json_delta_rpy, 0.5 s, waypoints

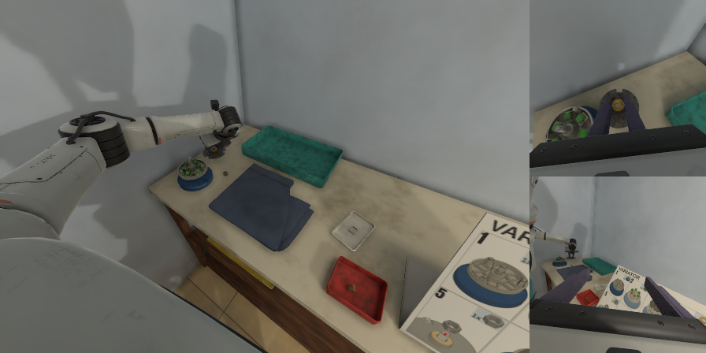R 208 -379 349, 84 53 -13, 53 -85 2, 128. L 623 506 82, 28 61 -74, 91 -42 0, 27. Base. Head 26 44. Camera 144 36 529, 65 31 -69, 44 -90 0

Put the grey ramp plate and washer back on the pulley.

{"right": {"position": {"x": -0.4, "y": 0.0, "z": 0.0}}, "left": {"position": {"x": -108.4, "y": 11.6, "z": 68.1}, "rotation": {"roll": 0.2, "pitch": 0.0, "yaw": -6.6}, "grip": 0.14}, "base": {"forward": -0.1, "left": 0.0, "turn_left": 0.0}}
